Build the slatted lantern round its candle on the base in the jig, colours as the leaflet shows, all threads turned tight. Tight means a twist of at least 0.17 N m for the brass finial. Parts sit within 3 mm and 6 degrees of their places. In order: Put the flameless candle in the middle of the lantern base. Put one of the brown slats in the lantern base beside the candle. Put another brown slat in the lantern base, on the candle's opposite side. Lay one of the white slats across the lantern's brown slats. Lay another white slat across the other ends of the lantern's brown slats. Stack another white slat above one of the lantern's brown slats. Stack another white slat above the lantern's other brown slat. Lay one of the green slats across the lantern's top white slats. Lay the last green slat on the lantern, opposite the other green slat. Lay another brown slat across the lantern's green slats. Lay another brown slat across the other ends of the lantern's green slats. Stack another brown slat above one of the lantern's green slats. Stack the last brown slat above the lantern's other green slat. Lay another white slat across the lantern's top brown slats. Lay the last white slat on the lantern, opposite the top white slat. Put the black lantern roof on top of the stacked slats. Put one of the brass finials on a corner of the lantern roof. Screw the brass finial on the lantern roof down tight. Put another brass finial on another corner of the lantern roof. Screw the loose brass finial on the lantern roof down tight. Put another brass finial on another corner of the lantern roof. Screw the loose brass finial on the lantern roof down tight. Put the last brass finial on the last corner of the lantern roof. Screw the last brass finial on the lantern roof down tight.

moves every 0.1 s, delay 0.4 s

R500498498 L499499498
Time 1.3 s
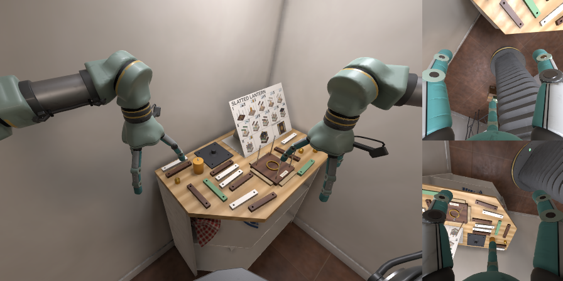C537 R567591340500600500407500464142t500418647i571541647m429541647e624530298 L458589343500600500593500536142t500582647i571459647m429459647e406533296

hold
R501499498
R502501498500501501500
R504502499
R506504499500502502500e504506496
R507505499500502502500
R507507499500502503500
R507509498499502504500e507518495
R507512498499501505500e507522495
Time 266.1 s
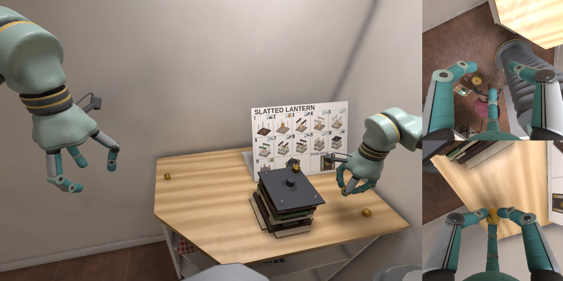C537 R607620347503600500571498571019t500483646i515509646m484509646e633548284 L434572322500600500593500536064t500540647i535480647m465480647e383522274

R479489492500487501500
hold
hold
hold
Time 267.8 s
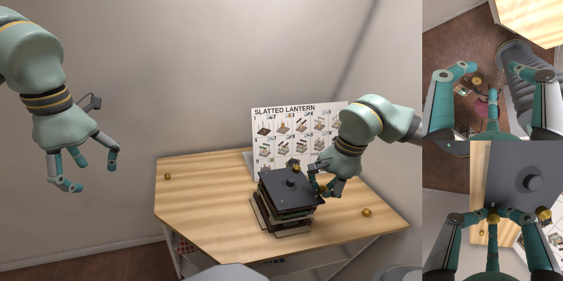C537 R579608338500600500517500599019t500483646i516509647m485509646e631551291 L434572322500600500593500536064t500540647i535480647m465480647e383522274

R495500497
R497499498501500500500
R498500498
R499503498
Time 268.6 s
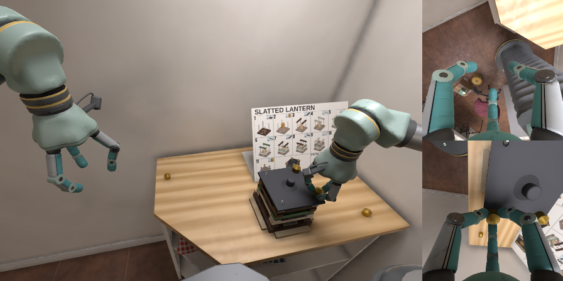C537 R576609337501600504517496599019t500483646i516509646m484509646e631552292 L434572322500600500593500536064t500540647i535480647m465480647e383522274

R499504498
R499502498
hold
hold
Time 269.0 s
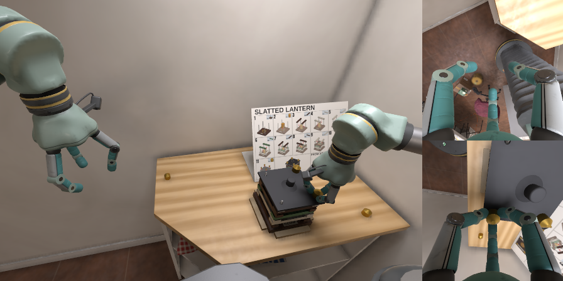C537 R576612338501600504517496599019t500483646i516509646m484509646e631552292 L434572322500600500593500536064t500540647i535480647m465480647e383522274

R500498499
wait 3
R499500499500498500500t500505497i493496497m506498497
R500500499499494500500t500502499i498498499m502499499
R500500499498487500500t500499500i501500500m499500500
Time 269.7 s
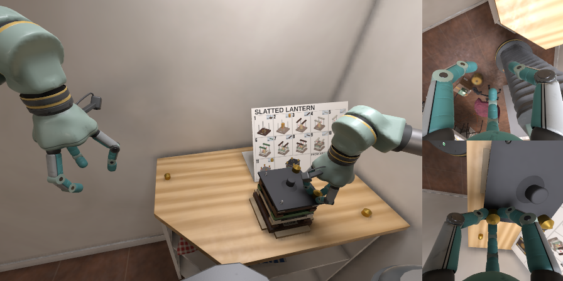C537 R576612337501600504517496599019t500483646i516509646m484509646e631552292 L434572322500600500593500536064t500540647i535480647m465480647e383522274

R500500499497481500500t500498500i502501500m498501500
R500500499497485501500t500497500i503502500m497502500
Rt500496500i503502500m497502500
R500498499500498500500t500497500m498502500
R499498498t500497500i502501500
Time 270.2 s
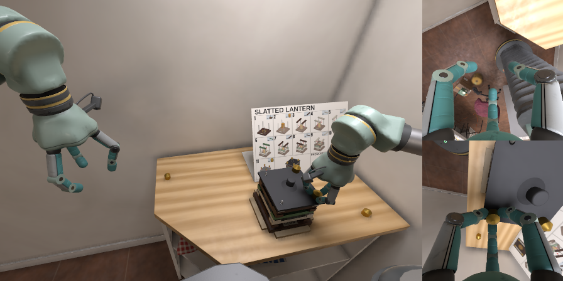C537 R576612338501600503509497600021t500482646i516509647m484509646e631552292 L434572322500600500593500536064t500540647i535480647m465480647e383522274

Rm499501501
Rt500503501i496498500m502499501
Rt500508501m508496501
R500499499t500504500m504498500
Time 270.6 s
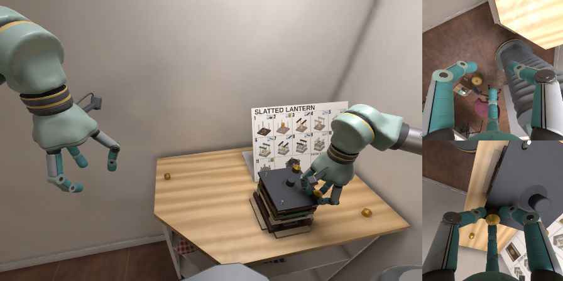C537 R576613338500600500496500600028t500478646i519511647m480511646e631552292 L434572322500600500593500536064t500540647i535480647m465480647e383522274

Rt500506500i496497500m505497500
Rt500504499i497498499m504498498
Rt500510496i490494495m511493494
Rt500512494i486492492m515491492
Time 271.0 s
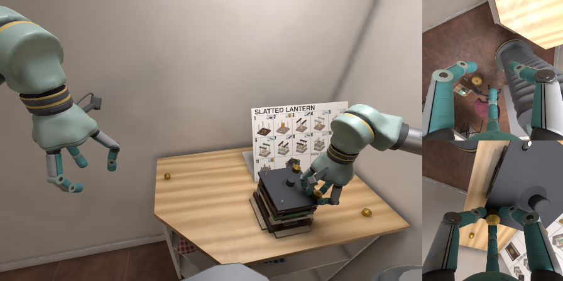C537 R576613338500600500496500600028t500478647i519511647m481511647e631552293 L434572322500600500593500536064t500540647i535480647m465480647e383522274

hold
R500498499500504500500
R500498499500522500500
R499498499500543500500m513491493
R499498499500557500500
R499498499500561500500
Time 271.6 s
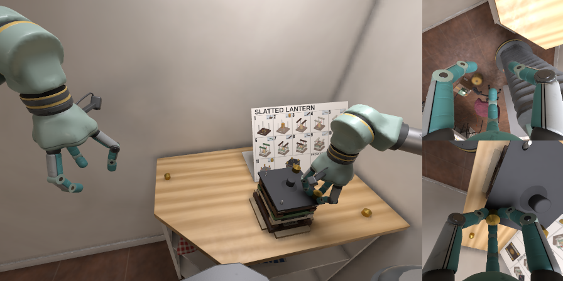C537 R576613338500600500496500600019t500483647i516509646m485509647e631552292 L434572322500600500593500536064t500540647i535480647m465480647e383522274

R499498499501561500500
R500498499501561500500
R500498499501562500500
R500498499500562500500t500513494i485492492m514490492
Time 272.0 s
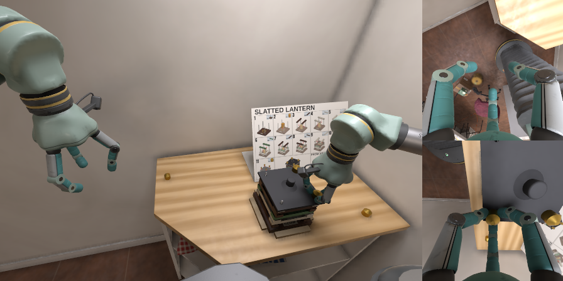C537 R576613338500600500530500595019t500483647i516509646m486509647e631553293 L434572322500600500593500536064t500540647i535480647m465480647e383522274

R500498499500562500500t500514493i484491491m516489490
R500499499500562500500t500516492i482490490m518488489
R500498499500562500500
R500498499501562500500
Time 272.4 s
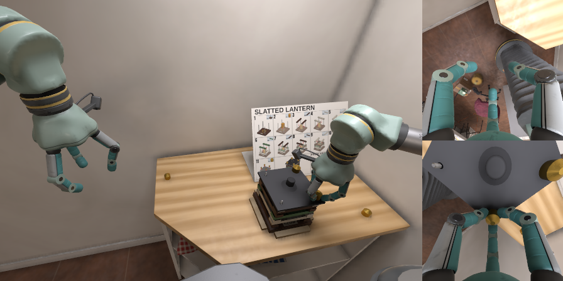C537 R576613338500600500593500537019t500483647i516509646m486509647e631552293 L434572322500600500593500536064t500540647i535480647m465480647e383522274

R500498499501562500500
R500498499500562500500
R500498499500562500500
R500499499500562500500
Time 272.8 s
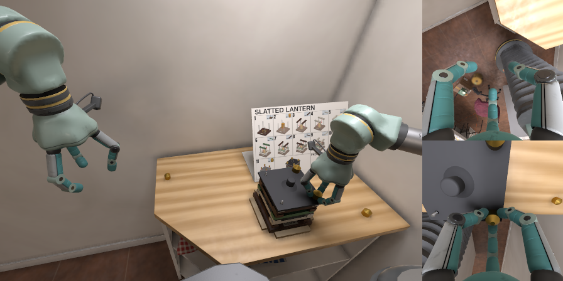C537 R576613338500600500595500469018t500483647i515509646m485509647e631552293 L434572322500600500593500536064t500540647i535480647m465480647e383522274

R500498498500562500500
R500498498500562500500
R500499498500562500500
R500499498500562500500
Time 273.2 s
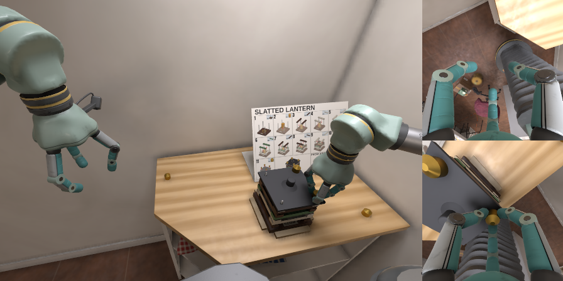C537 R576613338500600500536500407018t500483647i515509646m485509647e631552293 L434572322500600500593500536064t500540647i535480647m465480647e383522274

R500498498500561500500i483489490m517487489
R500498498500561500500t500511495i489492494m512490493
R500499498500562500500t500512494i487491493m514489492
R500499498500562500500t500514493i485490491m516488490
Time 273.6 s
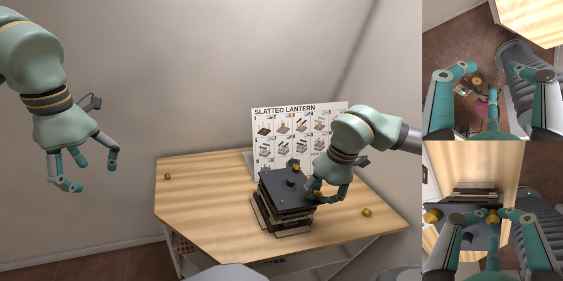C537 R576613338500600500458500409018t500484647i515509646m485509647e631552292 L434572322500600500593500536064t500540647i535480647m465480647e383522274

R500499498500562500500t500516492i483489490m518487489
R500499498500562500500
R500499498500562500500
R500498498500558500500
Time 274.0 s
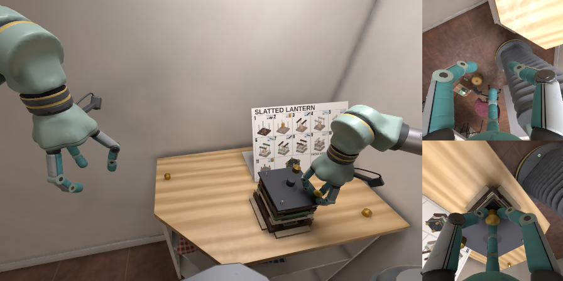C537 R576613338500600501406500465018t500483647i515509646m485509647e631552292 L434572322500600500593500536064t500540647i535480647m465480647e383522274

R500498498500540500500
hold
hold
hold
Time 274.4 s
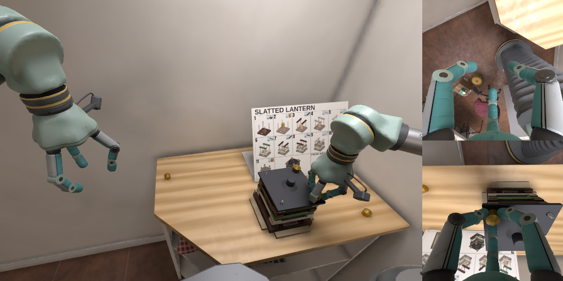C537 R576613338500600501410500543018t500484647i515509646m485509647e631552292 L434572322500600500593500536064t500540647i535480647m465480647e383522274

R500499498500494500500t500512494i487491492m513490492
R500499498500486500500t500504498i495497498m505496498
R500498498500467500500t500499500i501500500m499500500
R500498499500450500500t500498500i502500500m499501500
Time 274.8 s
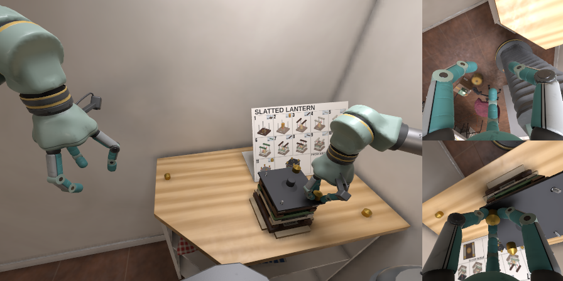C537 R576613338500600501430500571018t500484647i515509646m485509647e631552292 L434572322500600500593500536064t500540647i535480647m465480647e383522274

R500499499500439500500t500497500i503501500m498502500
R499499499500436500500t500496500i504501500m497502500
R499499499500435500500t500495500i505502500m496503500
R499498499500434500500i503501500
